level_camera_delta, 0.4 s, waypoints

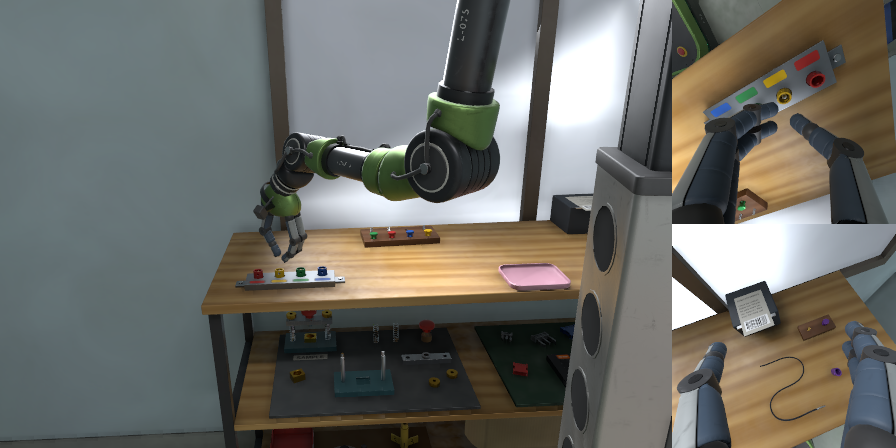R 675 292 1115, 19 71 68, 96 0 -27, 126, tips 0 -75 146, 12 74 147, -12 74 147. L -128 427 1023, -3 100 4, -85 -5 53, 13, tips 0 15 146, 12 -15 147, -12 -14 147. Base. Camera 494, -1 34 94, 100 3 0

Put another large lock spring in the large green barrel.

R501500500500500500500 L609473602546508523499t500500500i500500500m500501500 B500500500
